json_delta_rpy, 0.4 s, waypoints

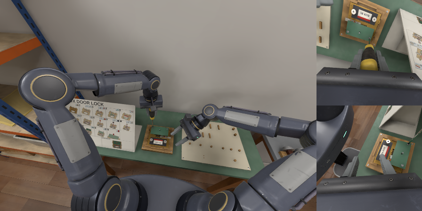R 346 -38 1016, -31 64 -70, 90 44 0, 52. L 449 104 1072, 1 0 -100, -22 97 0, 30. Base. Camera 51 11 1590, 66 10 -74, 14 -99 0

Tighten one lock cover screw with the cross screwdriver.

{"right": {"position": {"x": -0.1, "y": -0.2, "z": 0.1}}, "left": {"position": {"x": -1.0, "y": -0.2, "z": 4.8}, "rotation": {"roll": -0.2, "pitch": 0.1, "yaw": 34.1}, "grip": 0.00}}
